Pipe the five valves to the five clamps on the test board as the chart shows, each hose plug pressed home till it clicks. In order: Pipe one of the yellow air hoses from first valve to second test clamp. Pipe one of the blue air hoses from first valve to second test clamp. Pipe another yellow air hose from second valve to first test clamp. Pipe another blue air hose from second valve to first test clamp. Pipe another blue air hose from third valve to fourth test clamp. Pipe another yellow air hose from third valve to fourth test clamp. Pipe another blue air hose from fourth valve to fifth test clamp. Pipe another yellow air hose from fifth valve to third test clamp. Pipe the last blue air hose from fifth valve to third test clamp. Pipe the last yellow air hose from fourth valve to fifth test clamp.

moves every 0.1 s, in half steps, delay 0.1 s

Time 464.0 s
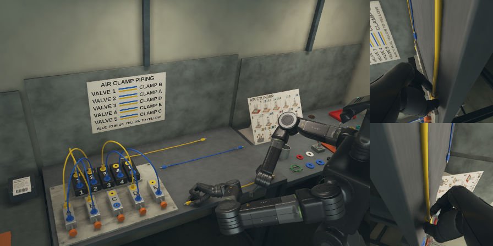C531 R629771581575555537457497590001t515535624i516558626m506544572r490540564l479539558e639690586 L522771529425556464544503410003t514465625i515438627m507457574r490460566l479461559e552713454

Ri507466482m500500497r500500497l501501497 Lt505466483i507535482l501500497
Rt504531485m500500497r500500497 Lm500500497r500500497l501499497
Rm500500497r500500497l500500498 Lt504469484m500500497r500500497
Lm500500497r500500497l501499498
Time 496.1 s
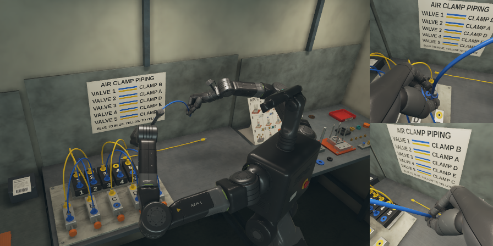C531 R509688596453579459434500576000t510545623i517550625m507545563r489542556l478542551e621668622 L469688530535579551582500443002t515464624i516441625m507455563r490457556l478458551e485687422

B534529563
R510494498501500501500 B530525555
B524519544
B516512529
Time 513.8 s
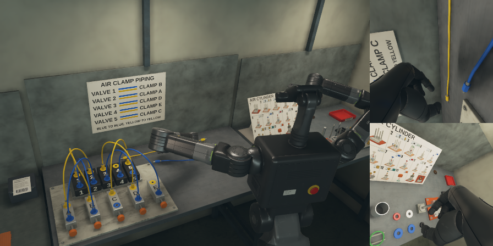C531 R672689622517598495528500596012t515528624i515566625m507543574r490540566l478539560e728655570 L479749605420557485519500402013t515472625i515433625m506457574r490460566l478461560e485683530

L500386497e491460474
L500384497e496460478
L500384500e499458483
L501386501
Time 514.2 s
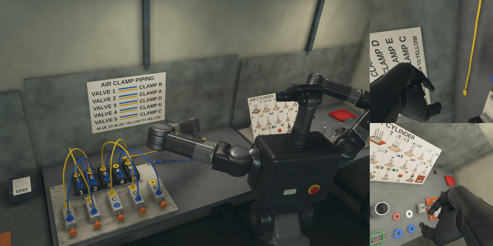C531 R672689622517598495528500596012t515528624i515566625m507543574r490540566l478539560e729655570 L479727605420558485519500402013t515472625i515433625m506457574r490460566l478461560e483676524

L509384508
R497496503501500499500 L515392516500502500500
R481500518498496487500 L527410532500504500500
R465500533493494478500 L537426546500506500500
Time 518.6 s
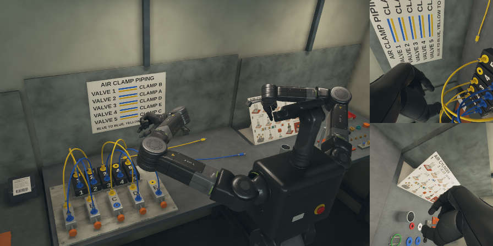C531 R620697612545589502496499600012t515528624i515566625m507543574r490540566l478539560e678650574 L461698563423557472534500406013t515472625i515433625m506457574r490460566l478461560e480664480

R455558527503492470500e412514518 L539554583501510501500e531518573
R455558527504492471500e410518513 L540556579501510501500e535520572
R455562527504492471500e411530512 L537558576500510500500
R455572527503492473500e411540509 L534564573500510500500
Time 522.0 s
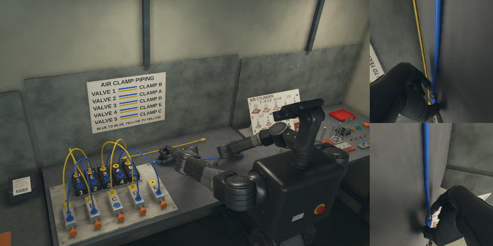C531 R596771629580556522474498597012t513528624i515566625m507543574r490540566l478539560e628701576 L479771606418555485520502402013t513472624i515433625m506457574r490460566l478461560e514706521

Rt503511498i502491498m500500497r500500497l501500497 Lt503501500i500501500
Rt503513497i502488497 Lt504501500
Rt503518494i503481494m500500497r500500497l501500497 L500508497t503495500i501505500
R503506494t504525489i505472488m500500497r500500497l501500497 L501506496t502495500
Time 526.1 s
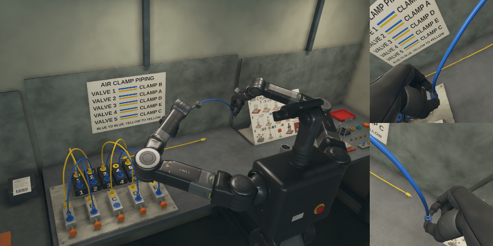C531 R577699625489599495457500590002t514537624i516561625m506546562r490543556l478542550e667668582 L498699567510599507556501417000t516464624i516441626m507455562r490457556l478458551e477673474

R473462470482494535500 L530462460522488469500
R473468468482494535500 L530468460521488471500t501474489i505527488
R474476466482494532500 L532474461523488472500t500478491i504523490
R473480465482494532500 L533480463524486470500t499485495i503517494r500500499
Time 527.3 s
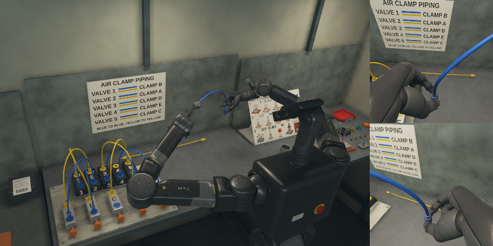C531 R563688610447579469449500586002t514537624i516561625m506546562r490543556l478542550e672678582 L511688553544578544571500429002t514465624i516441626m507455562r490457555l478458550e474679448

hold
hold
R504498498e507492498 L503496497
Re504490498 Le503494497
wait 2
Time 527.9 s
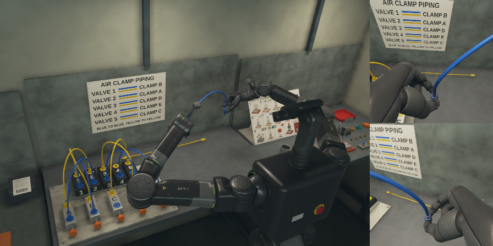C531 R563689610447579468449500586002t514537624i516561625m506546562r490543556l478542550e673677582 L511688553544579544571500429002t514465624i516441626m507455562r490457555l478458550e474678448

R503500497
hold
B501503504
B505510515
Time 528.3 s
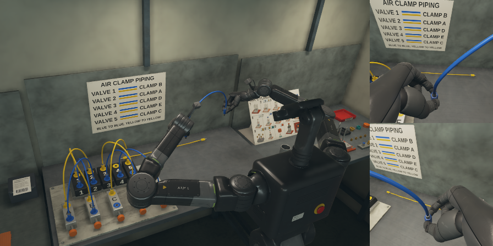C531 R563688610447579469449500586002t514537624i516561625m506546562r490543556l478542550e673677582 L511688553544579544571500429002t514465624i516441626m507455562r490457555l478458550e474678447

L500498497 B510521530
B515532545
B519541557
Lt503483494i502516494 B521546565
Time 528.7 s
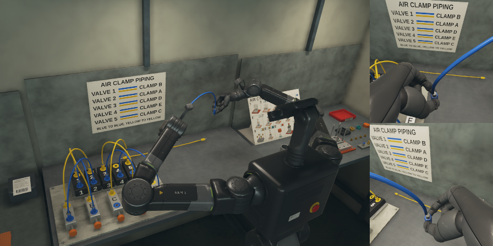C531 R545688606449578464442500582002t514537624i516561625m506546562r490543556l478542550e654677587 L497688545539579547576501435002t514465624i516441626m507455562r490457555l478458550e468678436

B522550569
B522549568
B521547566
B517540557
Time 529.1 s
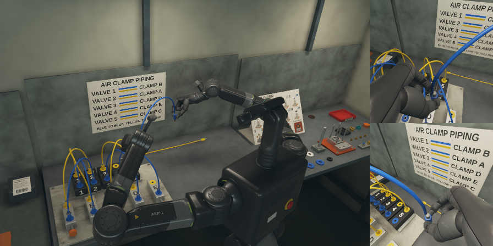C531 R494688589458579455427500568002t514537624i516561625m506546562r490543556l478542550e608677593 L460688519530579554588500452002t516465624i516441626m507455562r490457555l478458550e455678407

B514532546
B510521531
B505510515
hold
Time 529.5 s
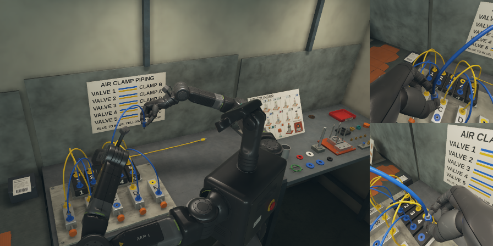C531 R463688569465579450418500557002t514537624i516561625m506546562r490543556l478542550e576677591 L439688496522578558594500465002t516465624i516441626m507455562r490457555l478458550e451678385

hold
hold
Rt502513495 Lt500483494
hold
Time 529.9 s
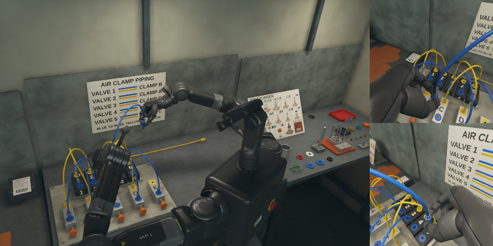C531 R464688570465578449418500557002t514537624i516561625m506546562r490543556l478542550e575677591 L441688496521579558594500466002t516465624i516441626m507455562r490457555l478458550e451678385

hold
hold
hold
hold
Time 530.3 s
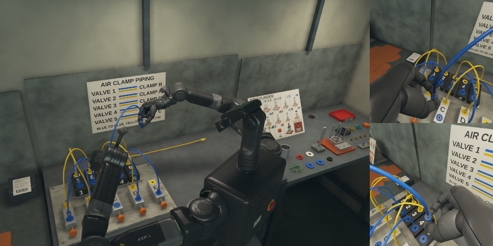C531 R462688569465579449418500557002t515537623i516561625m506546562r490543556l478542550e574677590 L439688495521579558594500466002t516465624i516441626m507455562r490457555l478458550e451678384

R503498500
hold
hold
hold
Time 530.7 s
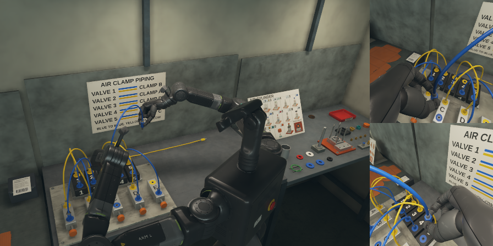C531 R462688570465579449418500557002t515537623i516561625m506546562r490543556l478542550e574677590 L439688496521579558594500466002t516465624i516441626m507455562r490457555l478458550e451678384

L503498500
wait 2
R503514500 L503518500
R503534500 L503540500
R503558500 L503568500
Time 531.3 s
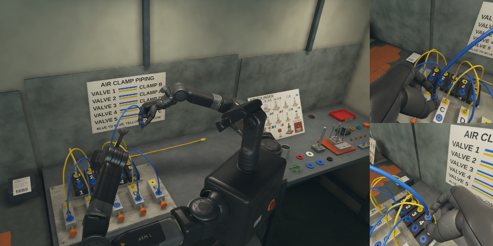C531 R462689570465579449418500557002t515537623i516561625m506546562r490543556l478542550e574678591 L439690496521579558594500466002t516465624i516441626m507455562r490457555l478458550e451678384

R503572503 L504584501
R503582503 L504594501
R503584500 L503596503
R503584500e513532501 L501596501
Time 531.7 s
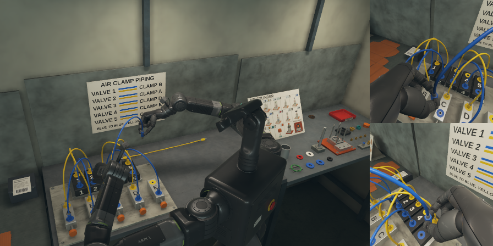C531 R462704570465579449418500557001t515537623i516561625m506546562r490543556l478542550e576685591 L439706496521579558594500466002t516465624i516441626m507455562r490457555l478458550e452683381

R500584500 L502594504499498501500t499483494
R490586493 L502592515497498503500
R476586484 L502588531497500503500t500481493i503518493e480526541
R460582475501502499500 L499580550495500503500t501478491i504521491e471532560
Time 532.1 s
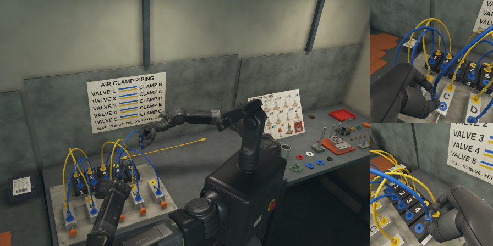C531 R461722569465579449418500557001t515537623i516561625m506546562r490543556l478542550e577692591 L439727498520579558594501466002t515465624i516441626m507455562r490457555l478458550e452689382

R454574470503502497500 L496570558492500506500t500481493i503518493e470540570
R460564472503500497500t501516494i502483494 L499564550495498506500t501478492i503521492e478538561
R473554482t502519492i503480492 L500554533496498504500t502475490i502524490
R488542489t502518493i503481493 L502542515t503472488i505527488
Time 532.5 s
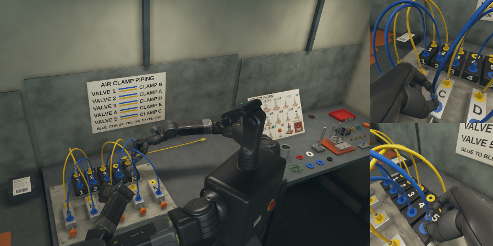C531 R452738564467580450418501557001t515537623i516561625m506546563r490543556l478542550e567699587 L438743508518582554594502466001t513464624i515441626m507455562r490457555l478458550e447696395

R498532496t501513496i502487496 L503530505t502480492i503521492
R503516500 L503516500t503485495i500516494
hold
Ri501486495 Lt503484494i503517494
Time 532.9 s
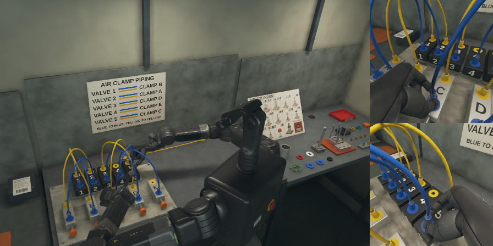C531 R451746563467580450418501557001t515537624i517561625m506546563r490543556l478542550e565703585 L438750510517583553594502467001t513464624i515441626m507455562r490457555l478458550e446700398

hold
hold
hold
hold
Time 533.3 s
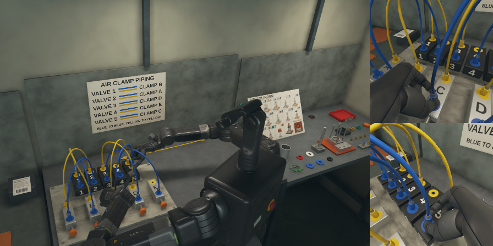C531 R451746563467580450418501557001t515537624i515561625m506546563r490543556l478542550e565703585 L438750510517583553594502467001t514464624i516441626m507455562r490457555l478458550e446700398

hold
R500498500
hold
hold
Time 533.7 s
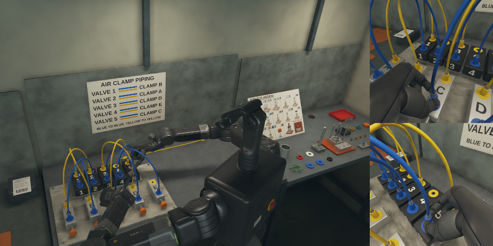C531 R450746563467580450418501557001t515537624i516561625m506546563r490543556l478542550e565703585 L438750510517583553594502467001t514464624i516441626m507455562r490457555l478458550e446700398

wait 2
L501500499
R504500498 L501502496
R504504498 L501504496
R503506497 L503506497
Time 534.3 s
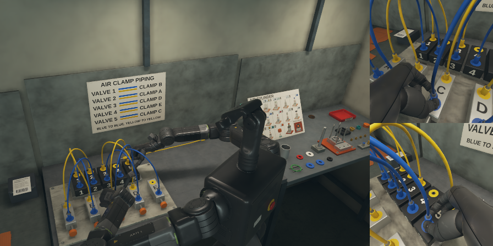C531 R450746563467580450418501557001t515537624i516561625m506546563r490543556l478542550e565703585 L438751510517583553594502467001t514464624i516441626m507455562r490457555l478458550e447700398

R501506499501500499500t500513495 L503508500497500500500
R503504497504500498500 L503506503492500500500
R501502499507500498500 L502502504490500502500
hold
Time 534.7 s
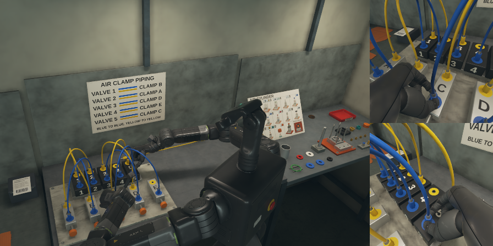C531 R451748563467581452418501557001t515537624i515561625m506546563r490543556l478542550e565704585 L438752510517585551594502466001t514464624i516441626m507455562r490457555l478458550e446700399

hold
L503498500
Lt503480492i504520492
R503498500 Lt502483494i503517494
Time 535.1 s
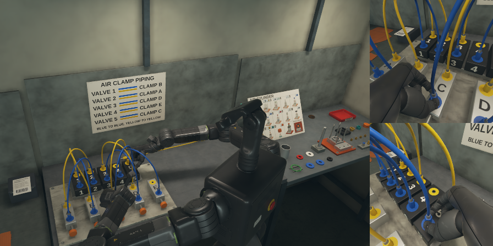C531 R450748563468582453418500557001t515537624i515561625m506546563r490543556l478542550e564704585 L438753510516586549594502466001t514464624i516441626m507455562r490457555l478458550e446700400

Lt502484494
hold
R503502500 L503502500
R503508497503500500500 L501508499501500499500
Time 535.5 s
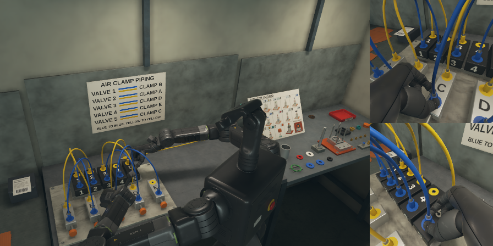C531 R450748563468582453418500557001t515537624i515561625m506546563r490543556l478542550e564704585 L438753510516585549594502466001t515464624i516441626m507455562r490457555l478458550e446700400

R503512497504500498500 L501512499503500497500t502482493i503518493
R503514497t500516494i503483494 L501514499t502479492i503521492
R503514500t500519492i504480492 L503514497t502476490i504525489
R503516500t500522490i504477490 L504514498500500500500t502473488i504528487
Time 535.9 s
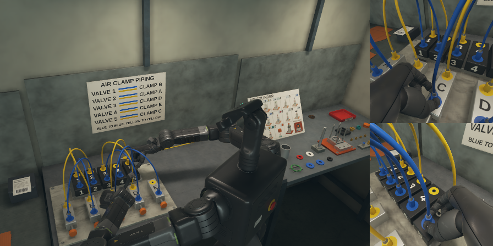C531 R450749562468583454418499557001t515537623i516560625m506546563r490543556l478542550e564704584 L438754510517585551594501466001t516464624i516441626m507455562r490457555l478458550e446701399

R503512500t501525488i504474488 L504514498t502470486i506530485
R504512498t502528487i502472486 L504516498t503467484i507533483
R503512500t503528487i499471485 L503520497t502468484
R503516500i503470485 L503528497
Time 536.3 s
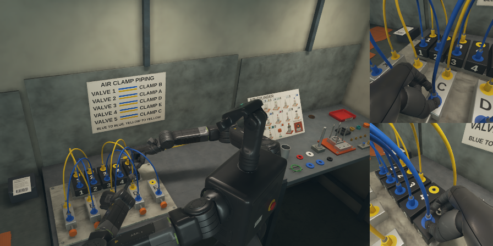C531 R451750562468583454418499557000t512539623i517560625m506546563r490543556l478542550e564705584 L438755510516584552594502466000t517463624i516441626m507455562r490457555l478458550e447701399

R504524501t507528486 L504532496
R504532501e499506499 Lt502469485i507534482
R504534501
hold
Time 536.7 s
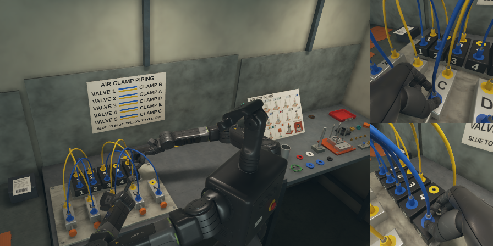C531 R451751563467582454418498557000t515538623i516560625m506546563r490543556l478542550e564705584 L438756509516584552594503466000t518463624i516441626m507455562r490457555l478458550e447702399

R504526498
L504520498
hold
Rt502521491i504477490 Lt500476490i505526488
R504516498t501507498i501492498 L503514500t500491497i502509497
R504510501t500499500i501500500 L504508501t500501500i500499500
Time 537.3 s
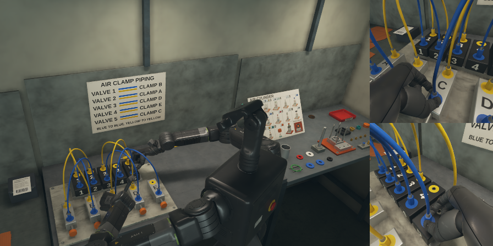C531 R450752563467583454418498557000t516538623i515560625m506546563r490543556l478542550e564705584 L438756510516584552594503466000t519463624i516442626m507455562r490457555l478458550e447703399

R504504501t500499500i501501500 L504504501t500501500i500499500
R501498501t499498500i500501500 L504496501t499502500i499499500
R501492501t500498500i500501500 L504492501t500502500i500499500
R506492503t500497500i500503500 L503492497t499505500i499495500m500500502r500501502l500501501
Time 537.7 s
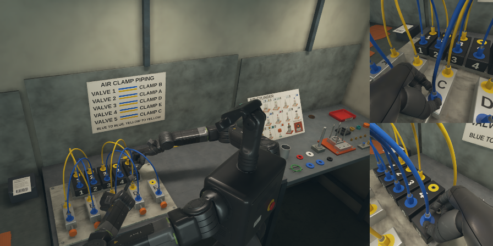C531 R450752563469583454418500557004t516535623i516563625m506546563r490543556l478542550e564705584 L438756510517585551594501466004t519466624i516439626m507455562r490457555l478458550e447702399

R515488513t500497500 L498488482t498507500i499493499r500503503l500501503e502482486
R527480524t500495500i500501500m500500502r500499502l500499501 L492478464500500497500t497505500i499496499m500501507r500501505l501502506
R538454529t499495501i499500500m500498507r500496503l501498505 L497454452m500501504r500501504l500500504
R548430524i499500500m500498507r500499505l500499504 L507430447t498501500m500501507r500500506l500501502
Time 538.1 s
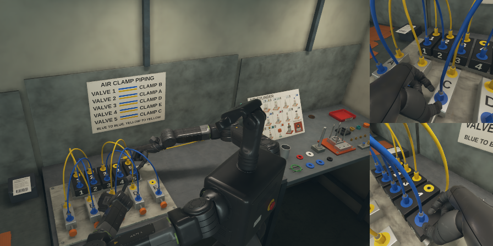C531 R454749566468583454418500557009t516531623i516565625m506545564r490542556l478541551e567703586 L437753505518584551594500467013t517472624i515433625m507456567r490459559l478460555e447699396

R549412520t499497501i499501500m500500505r500499504l501498504 L514412448m500500505l500500502
R548410516m500501504r500500506l501499504e544452520 L516410452m500500505r500500504
R539404513m500500502l501499504 L514406464
R528404511m500500502r500500504 L509402475r500500502l501500502
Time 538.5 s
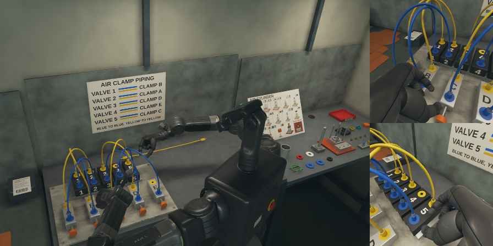C531 R464731570468583455418500557013t515528624i515566625m506544571r490540563l479539557e577696590 L439736494518584551594500467013t515473624i515433625m507457573r490459565l478460557e452691384

R514406505m500500502l500500502 L505398488
R506412503 L501398496
R501416501501500499500m500500502r500500501 L500396500497502500500l500501501e492468512
R501416501504500498500 L496396504496502502500
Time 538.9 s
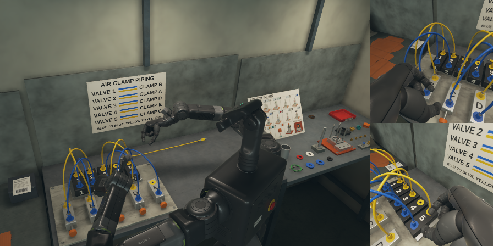C531 R466712571468583454418500557013t515527624i515566625m506544573r490540566l478539560e579687592 L440715492518584551594500467013t515473624i515433625m507457574r490459566l479460559e453685380

R505422510512502492500 L483410517486506506500
R507430517520504486500e478440494 L470426527476510508500
R505438521526506480500 L464436535471512512500
R507446522526506480500 L462444533471512512500e470460578
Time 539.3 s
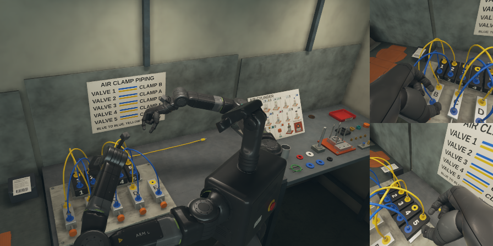C531 R467697574474590464419500559013t515527624i515566625m506544574r490540566l478539560e576677591 L435697495516591539592500462013t515473624i515433625m507457574r490459566l478461559e448679389

R507454517522504485500 L469454529477510511500
R508466512518504489500 L480466520481508510500
R507482507509502492500 L492482509
hold
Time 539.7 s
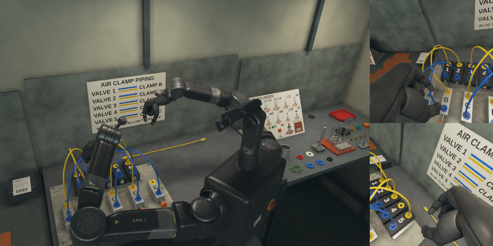C531 R468690578483596478421500561013t515527624i515566625m506544574r490540566l478539560e571667589 L429689500512597523589500455013t515473624i515433625m507457574r490459566l478461559e444672403

hold
hold
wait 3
R504500498 L500498500
hold
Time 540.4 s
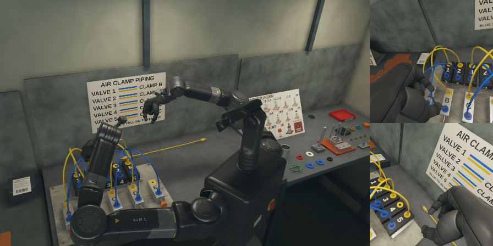C531 R468689578483596478421500561013t515527624i515566625m506544574r490540566l478539560e571666588 L428689500511597523590500455013t515473624i515433625m507457574r490459566l478461559e444671404

hold
hold
B501497498
B502488492
